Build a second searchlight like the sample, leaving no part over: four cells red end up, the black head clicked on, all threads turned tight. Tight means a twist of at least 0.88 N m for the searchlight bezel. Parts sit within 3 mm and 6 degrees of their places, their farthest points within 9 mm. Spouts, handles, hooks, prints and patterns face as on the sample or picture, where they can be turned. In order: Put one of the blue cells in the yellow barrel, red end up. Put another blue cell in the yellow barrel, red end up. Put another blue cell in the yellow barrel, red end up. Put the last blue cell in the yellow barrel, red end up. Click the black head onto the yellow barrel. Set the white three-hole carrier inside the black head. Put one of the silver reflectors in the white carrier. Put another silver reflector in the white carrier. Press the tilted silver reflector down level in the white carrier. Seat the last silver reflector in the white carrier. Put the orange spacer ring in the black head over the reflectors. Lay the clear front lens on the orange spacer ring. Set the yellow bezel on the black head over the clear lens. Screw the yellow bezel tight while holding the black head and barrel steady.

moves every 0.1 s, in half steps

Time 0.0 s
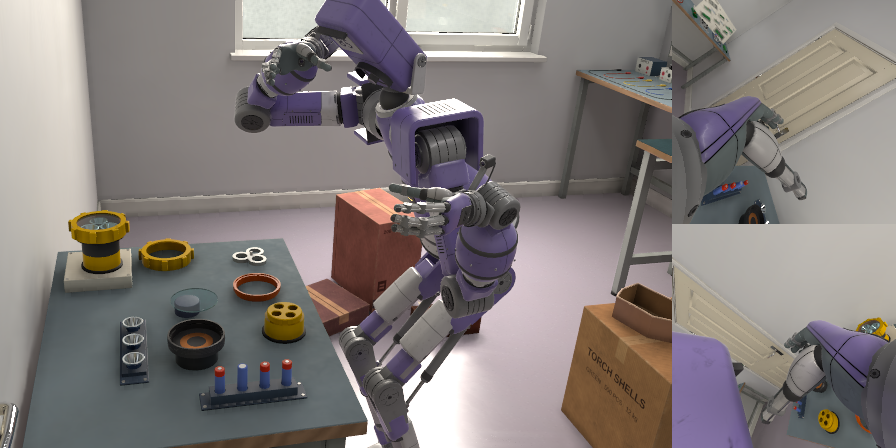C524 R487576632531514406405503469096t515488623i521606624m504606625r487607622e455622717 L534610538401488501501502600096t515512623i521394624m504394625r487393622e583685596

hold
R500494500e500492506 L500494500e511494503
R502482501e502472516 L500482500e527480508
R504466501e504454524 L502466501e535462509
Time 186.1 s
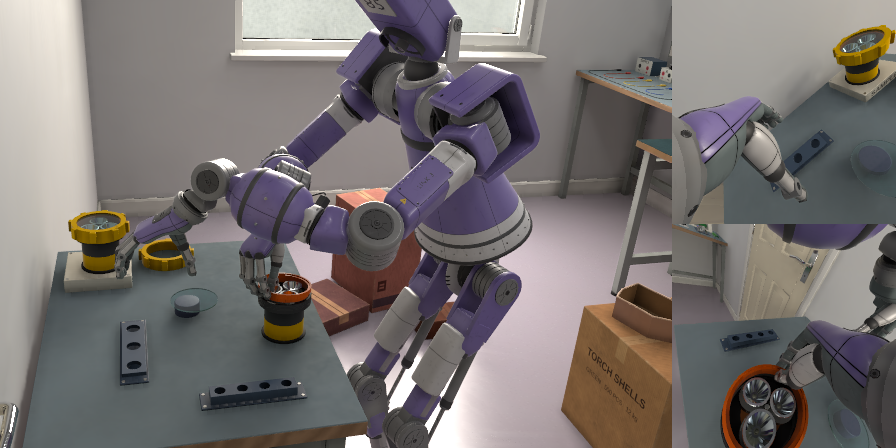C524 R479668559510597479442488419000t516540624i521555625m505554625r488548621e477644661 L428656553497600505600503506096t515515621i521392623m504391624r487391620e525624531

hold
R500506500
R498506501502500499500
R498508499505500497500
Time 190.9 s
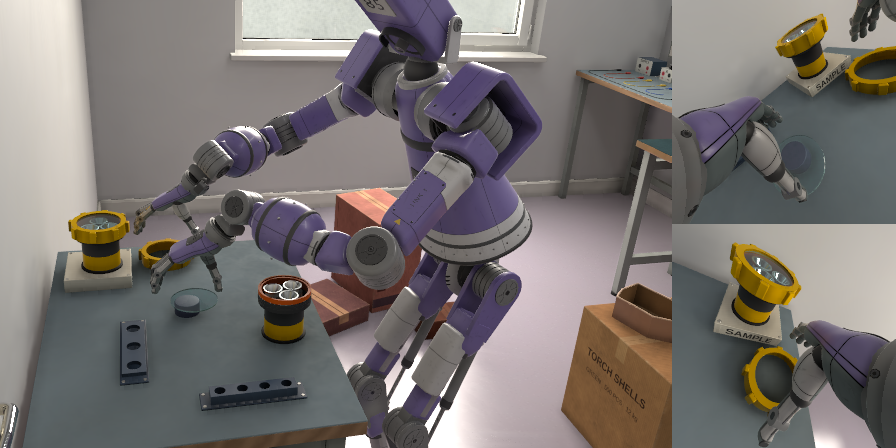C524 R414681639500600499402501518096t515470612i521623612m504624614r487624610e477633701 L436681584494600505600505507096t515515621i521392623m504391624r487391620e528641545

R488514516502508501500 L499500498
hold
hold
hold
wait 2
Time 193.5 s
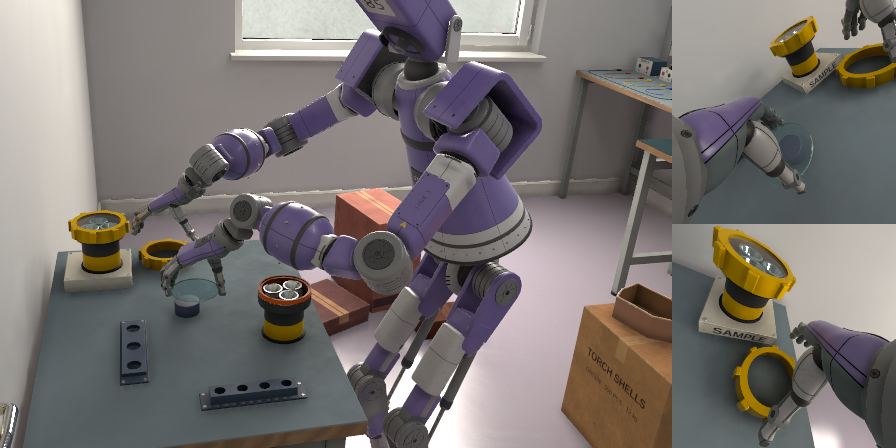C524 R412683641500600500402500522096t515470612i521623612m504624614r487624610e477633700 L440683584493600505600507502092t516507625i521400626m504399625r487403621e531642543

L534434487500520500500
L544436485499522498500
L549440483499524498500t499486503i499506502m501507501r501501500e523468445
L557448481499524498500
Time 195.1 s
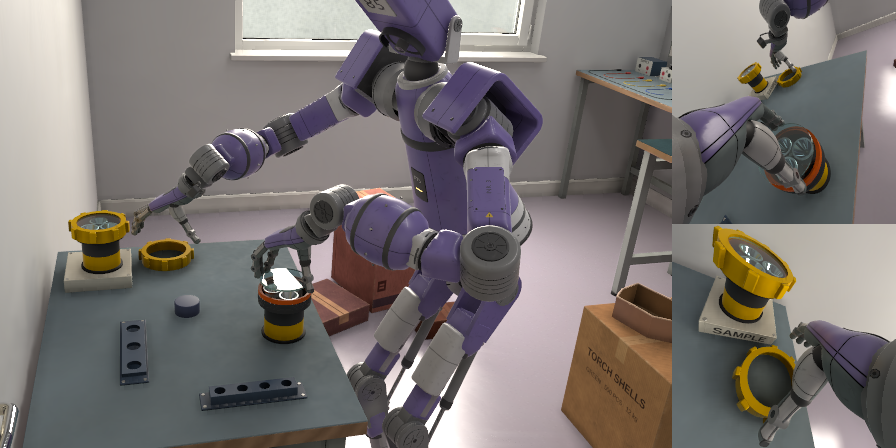C524 R412683642500600500402500522096t515470612i521623612m504624614r487624610e477634701 L487665569498600507585506447093t515508624i521399626m504399625r488403622e570624511

Lt498485502m500507500r500502500
hold
L500500500
hold
hold
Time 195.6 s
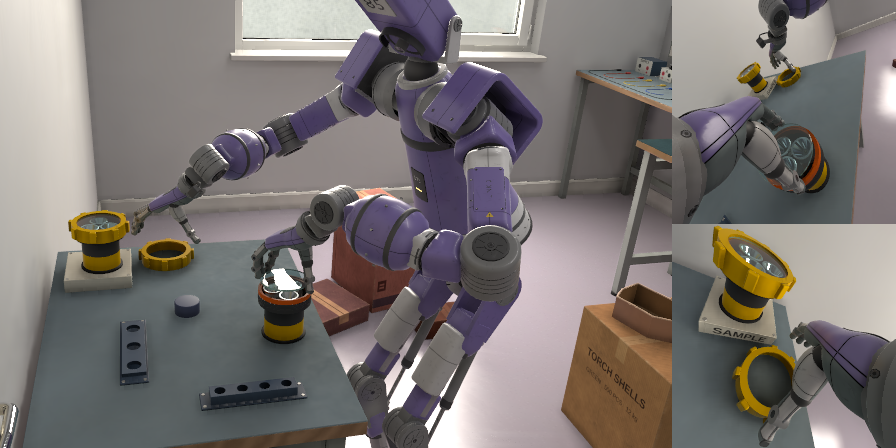C524 R412683641500600500402500522096t515470612i521623612m504624614r487624610e477634700 L487666569498600507584506447092t514507624i521400626m504400625r488403622e570624511

L499500498505500497500
L498500499511500493500
L497500497518500489500t500487503i500507502
L497498497525500483500
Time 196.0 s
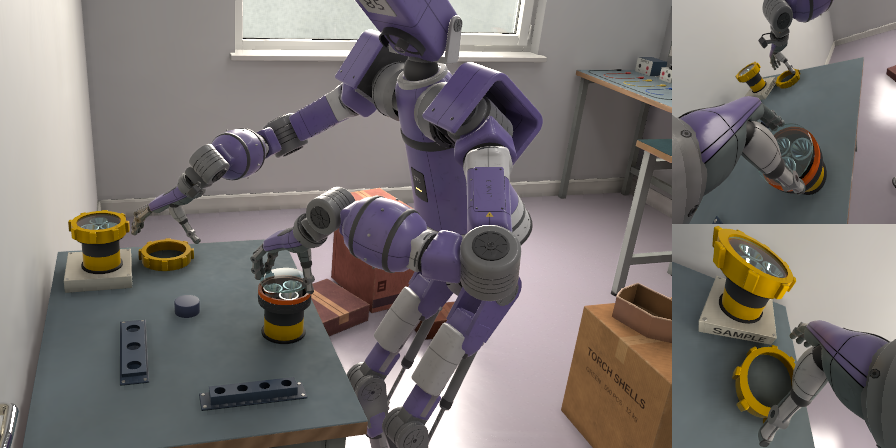C524 R412683641500600500402500522096t515470612i521623612m504624614r487624610e477634700 L487666569503599514585506447092t514507624i521400626m504400625r488403622e570624511

L495498495527500483500
L495500497523500486500
L497504497514500492500t501484503i500505501
L499506496
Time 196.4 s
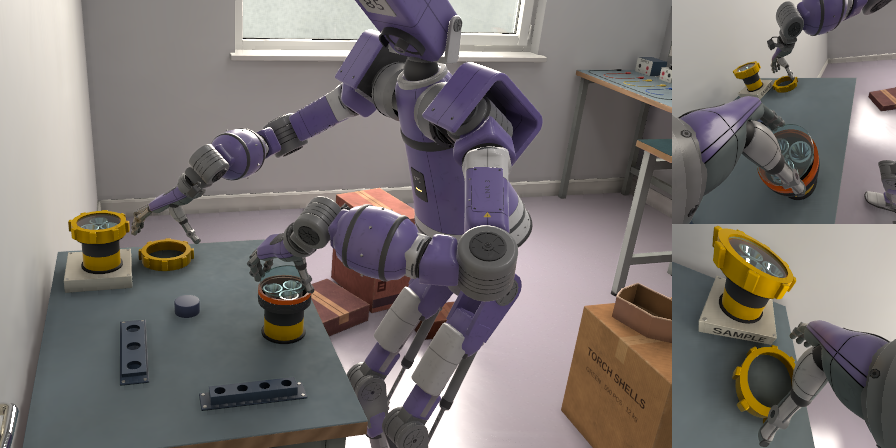C524 R412683641500600500402500522096t515470612i521623612m504624614r487624610e477634700 L487666568512595530585506448093t514508624i521401626m504400625r488403622e569624511

L499506498
L499504498
L498504499
hold
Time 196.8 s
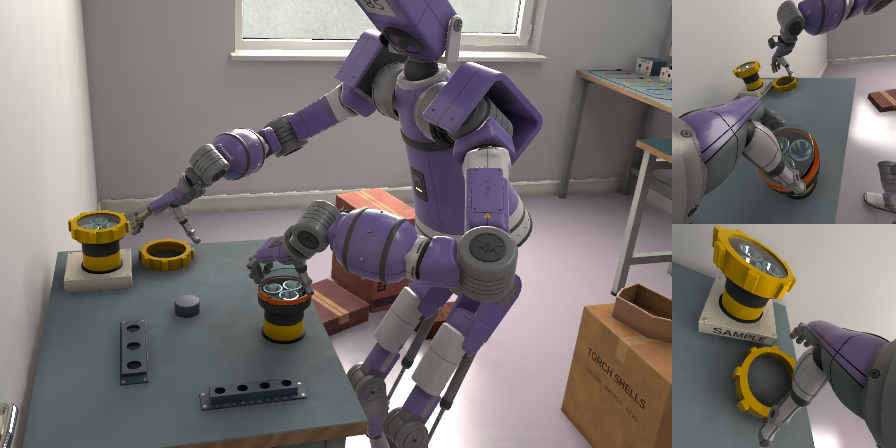C524 R412683641500600500402500522096t515470612i521623612m504624614r487624610e477634700 L487667568512595530585506448092t515508624i521401626m504400625r488403622e569625511

L500500500
hold
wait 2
R495498503498500499500t500504503i500495504m500495504r500495504 Lt500493502i499502501m500503501r500501500
R485496506494500500500t500508506i500489508m500489508r500490508 Lt500501500i500499500m500501500r500500501
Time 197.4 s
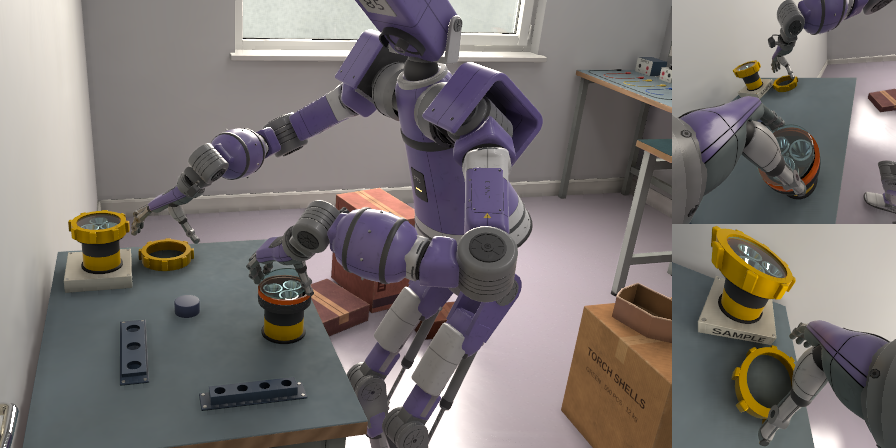C524 R411682642500600499402501522096t515472613i521621614m504622616r487622612e477633701 L487667568512595530585506448093t515509624i521401626m504400626r488404622e569625511

R472494511485500500500t500510506i500488508m500489508r500489508 Lm500499500r500499500
R461494516481500499500t500508505i500488508m500488508r500488508 Lt501500500i500498499m500498499r500498500
R456492520479500499500t500506503i500488506m500488505r500487505 Lt500501500i500498499m500497500r500497499
R457490517480500501500t500504502i500488504m500488503r500487503 Li500497499m500497500r500496500
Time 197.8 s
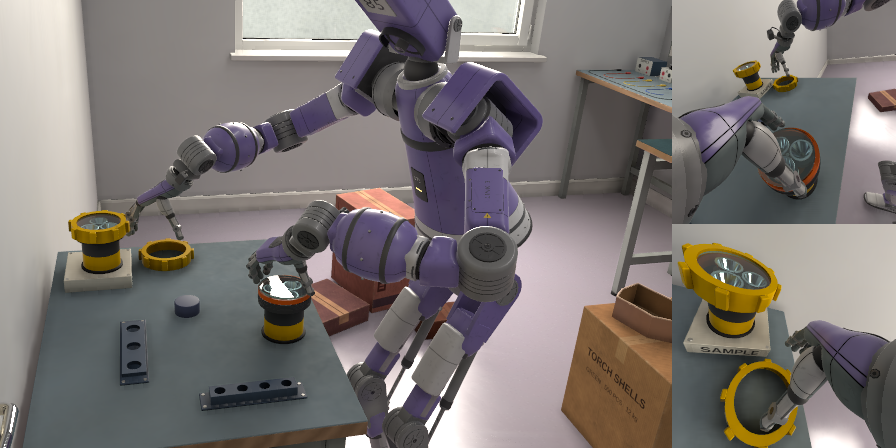C524 R403681644501599485402504521096t515482620i521606624m504606625r487606621e477632703 L487667568512595530585506448096t515511623i521402627m504398625r488401621e569625511

R466492513484500502500t500505503i500487502m500488501r500488501 Lt500503499i500494498m500495500r500494500
R480496509490500501500t500506503i500491501m500488500r500488500 Lr500493500
R491498504t500509504i500490500m500488500r500488500 L500498500i500495498r500494500
R498500501498500501500t500513502i500487500m500488500r500488500 L500494500i500495498
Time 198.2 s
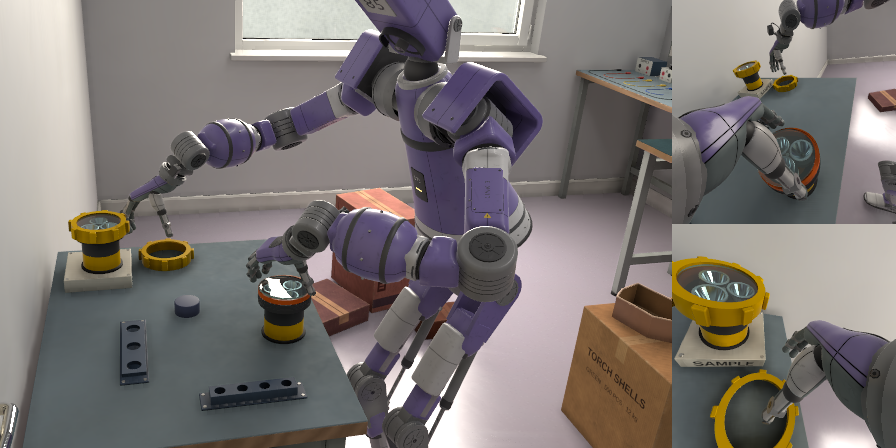C524 R399680646501598479402505521091t515488623i521594625m504593625r487593621e477630704 L487667568512595530585506448096t515513623i521399626m504394625r488394622e569625511

Ri500488500m500488500r500488500 L499482498502498499500
Rt500510500i500488500m500488500r500488500 L501474498504496499500
Rt500511500i500488500m500488500r500488500 L503466497508490500500e514480490
R500500500t500513500i500488500m500488500r500488500 L505462495513484501500t500499500r500501500
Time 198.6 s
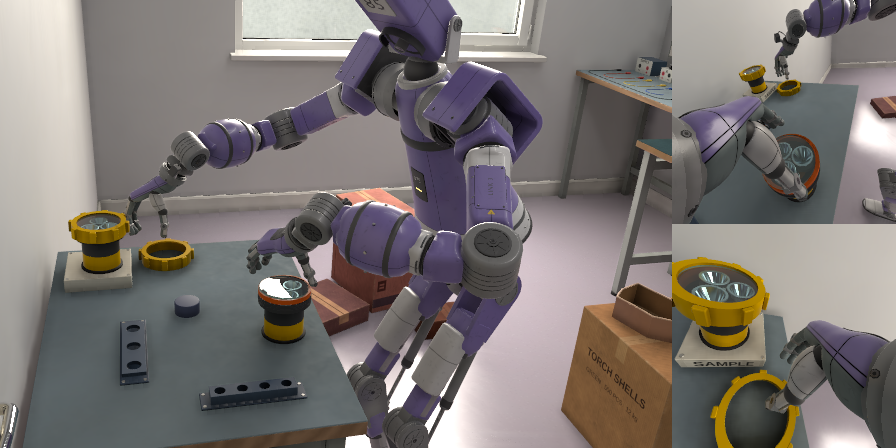C524 R399680646501598479402505521058t515504624i521576625m504577625r487576622e477630704 L487660568510593535588508453096t515513623i521399626m504393625r487392622e570622510

Rt500512500i500488500m500488500r500489500 L509464494517476504500
Rt500511500i500495500m500495500r500495500 L513472493520472505500
Rt500512500i500496500m500496500r500497500 L516474490522470505500
Rt500512500r500499500 L517478487522470505500
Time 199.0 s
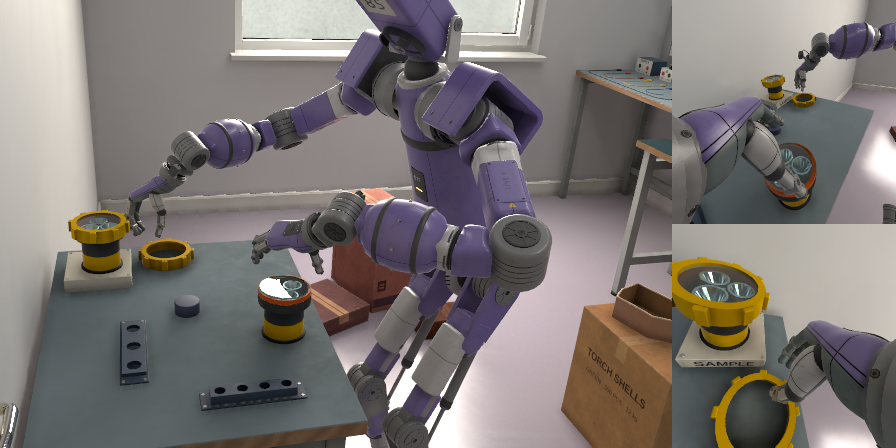C524 R399680646501598479402505521035t515518624i521568625m504568625r487568622e477630704 L489654566499587549595516473096t515512623i521398626m504393625r488393622e580618508

Rt500508500i500499500m499500500 L519484485524468504500
Rt501504499i500496499m500497499 L520492482524470504500
Rt500502500i500499500m500499500 L519502478521470503500
Rt500503500i500499500 L517510477521470503500
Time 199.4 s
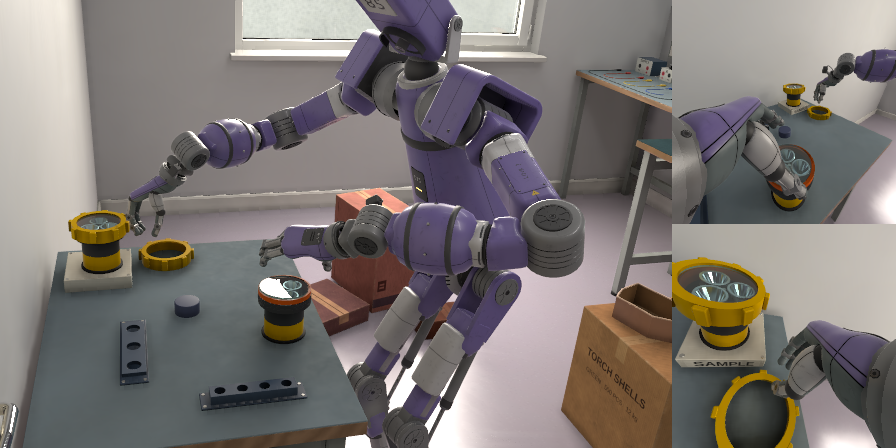C524 R399680646501598479402505521027t515524624i521566625m504566625r487568622e477630704 L493652563484578560598521498096t515512623i521398626m504393625r488393622e592610508

Rt501510498i500496499m500498499 L517516477522470505500
Rt500501500i500501500m500501500 L515522480522470505500
Rt500500501m500501500 L512524484519474503500
Rt499497501 L510522491515478502500
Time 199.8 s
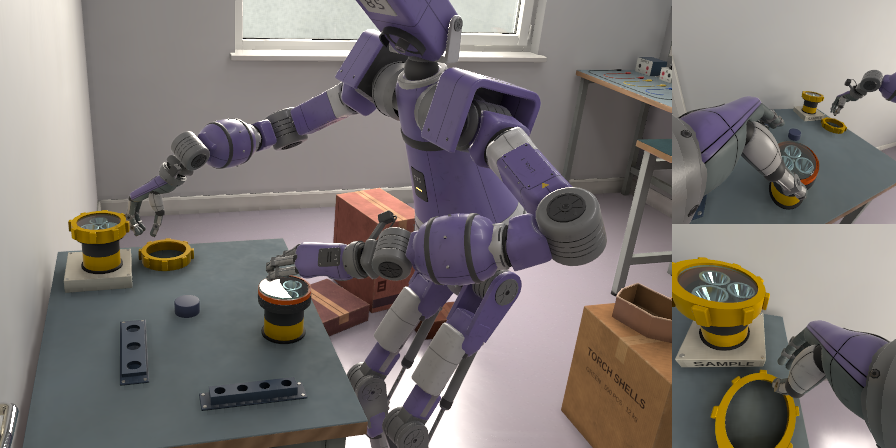C524 R399680646501598479402505521024t515527624i521566625m504567625r487568622e477630704 L495656559469568567595523521096t515512623i521398626m504393625r488393622e598605508

L509518494513480503500e529524515
L510518497513480503500
L511522495517478502500
L513526495517476504500
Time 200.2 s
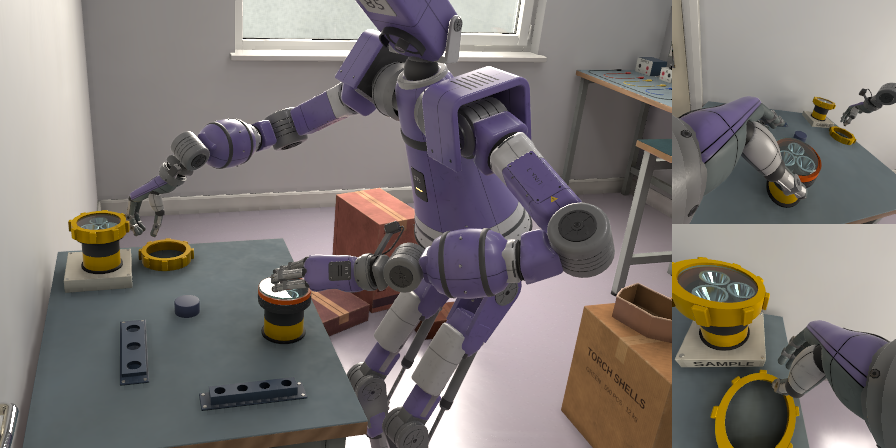C524 R399680646501598479402505521025t515527624i521567625m504567625r487568622e477630704 L497660558458560568590522537096t515512623i521398625m504393625r488393622e605613513

L514528498519472503500
L517534502521470503500
L517534504521468503500
L518536506522468505500
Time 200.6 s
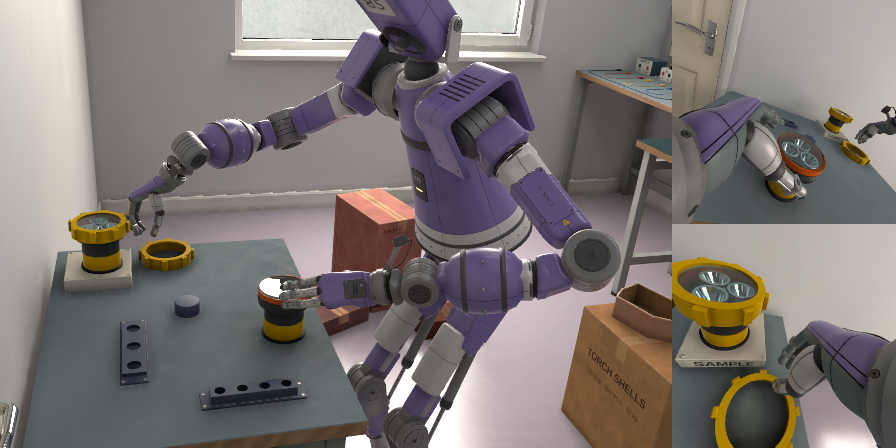C524 R399680646501598479402505521025t515527624i521567625m504567625r487568622e477630704 L499666559441548565579517559096t515512623i521398625m504393625r488393622e618630531

L516536506522468505500
L514538505522470505500
L511542503522470505500
L509546502521470503500
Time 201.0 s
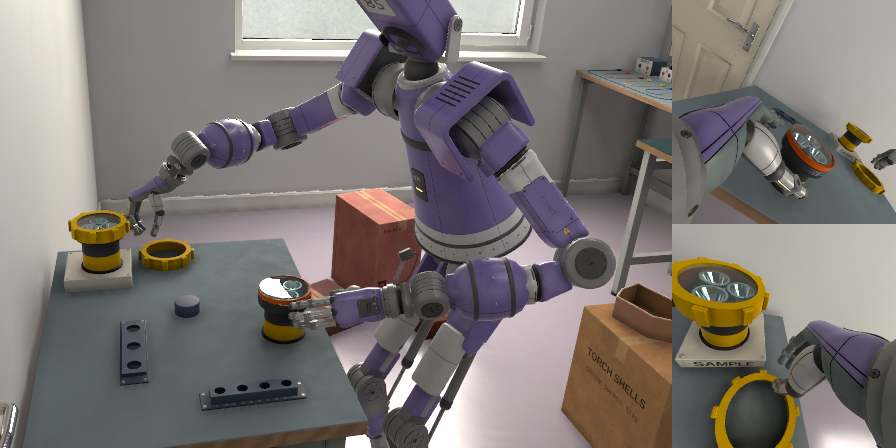C524 R399680646501598479402505521025t515527624i521567625m504567625r487568622e477630704 L502674559426536557563508577096t515512623i521398625m504393625r488393622e624641552

L507542502519472503500
L506536500517476504500
L504526499513484503500
L502518499508490500500
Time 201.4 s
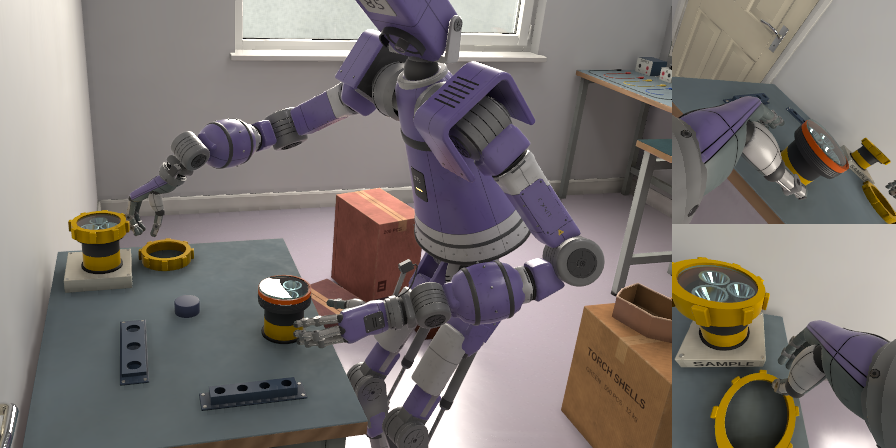C524 R399680646501598479402505521025t515527624i521567625m504567625r487568622e477630704 L503680559418528549551501586096t515512623i521398625m504393625r488393622e625647567

hold
L502502499500498500500
hold
hold
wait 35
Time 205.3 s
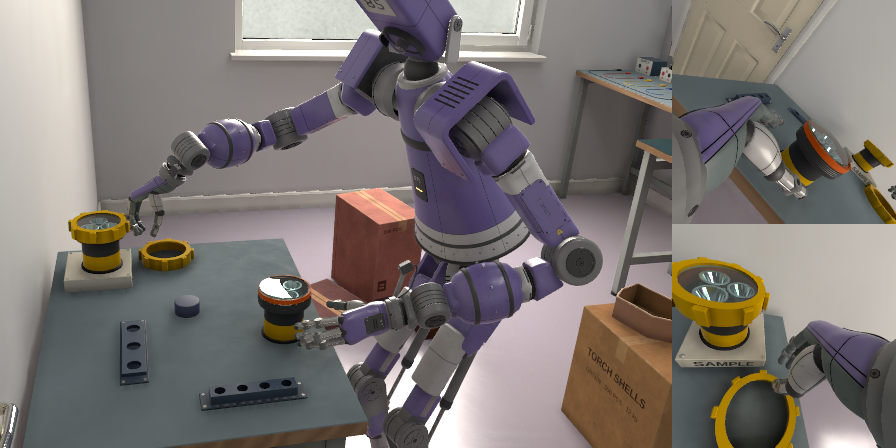C524 R399680646501598479402505521025t515527624i521567625m504567625r487568622e477630704 L503681559417528548550500587096t515512623i521397625m504393625r488393622e624647569

hold
hold
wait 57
R513498486500494500500
R527494470502486499500e499494504
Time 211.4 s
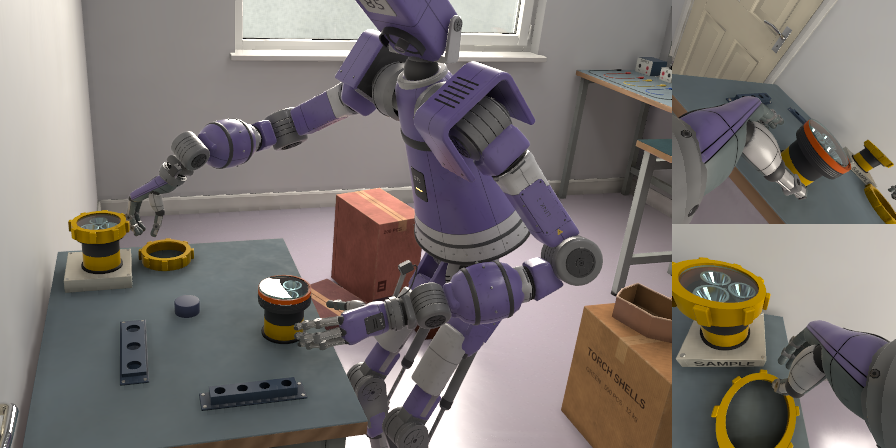C524 R400680645501598479402505519025t515527624i521567625m504567625r487568622e477631704 L503681559417528548550500587096t515512623i521396625m504393625r488393622e624647569

R549488448504476499500
R564484430506468498500
R575484421506462498500
R576480418506462498500
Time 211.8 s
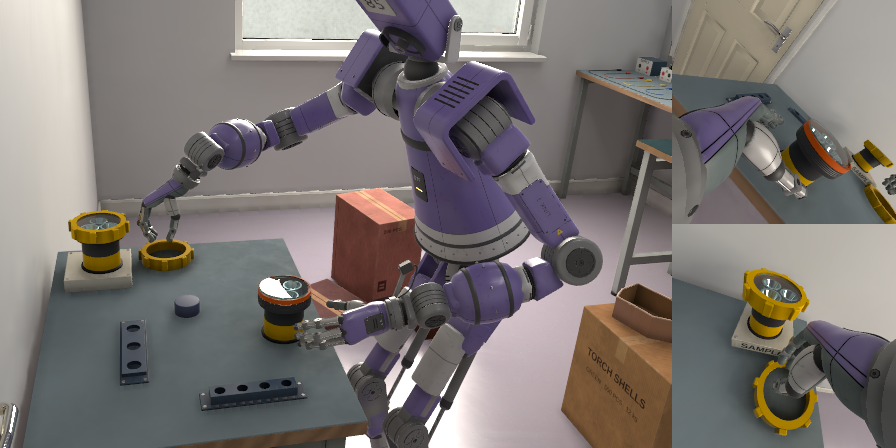C524 R413677632505598483400505498025t515527624i521567625m504567625r487568622e477631704 L503681559417528548550500587096t515512623i521396625m504393625r488393622e624647569

R576480418506462498500
R577482416506460498500
R578484418507460496500e482506463
R578482418507462496500e481504457
